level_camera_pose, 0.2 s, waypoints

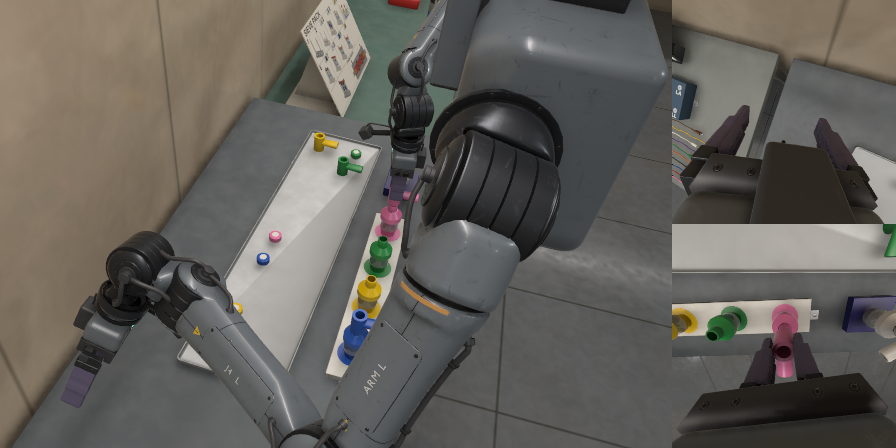R 214 861 1038, 0 100 0, 11 0 99, 28. L -286 789 491, -41 88 -25, 8 31 95, 94. Base. Camera 1010, 6 68 73, 100 -9 0
R554715509500600500511500599028 L428697373459588475508531595094 B500500500

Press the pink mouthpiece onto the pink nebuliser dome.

R554717510500600500511500599000 L429697373
